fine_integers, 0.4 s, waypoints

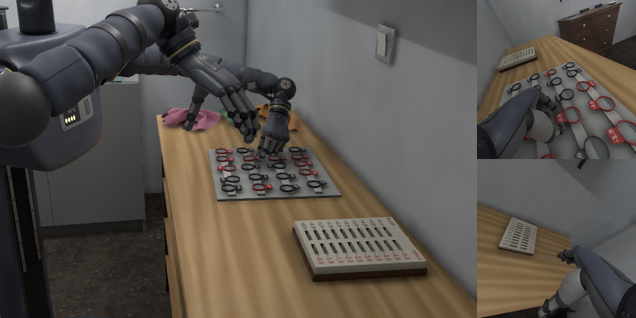R 495 -119 314, 0 0 -100, 100 0 0, 96, tips 15 -12 123, 21 106 124, 4 106 125, -13 107 122, -28 104 102. L 430 453 28, -33 -18 -93, -41 91 -3, 8, tips 15 -30 124, 15 -63 125, 6 -43 71, -10 -40 62, -21 -39 56. Base. Camera 772 -940 627, -26 88 -39, 96 29 3
49509,-11945,31418,-22212,-22216,10,9600,1493,-1204,12306,2112,10564,12424,394,10632,12533,-1255,10667,12163,-2815,10435,10223,43048,45286,2793,5766,-27096,1488,819,1472,-2991,12415,1527,-6271,12526,619,-4349,7068,-953,-4033,6239,-2060,-3876,5628,0,0,0

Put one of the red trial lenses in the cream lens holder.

49504,-11957,31426,-22213,-22217,4,9600,1492,-1200,12307,2112,10562,12425,393,10631,12533,-1256,10666,12164,-2816,10434,10224,45948,40287,5614,5967,-28108,1192,0,1579,-3780,12230,1608,-5688,12375,623,-4356,6621,-996,-4077,5857,-2019,-3927,5407,1,0,-1
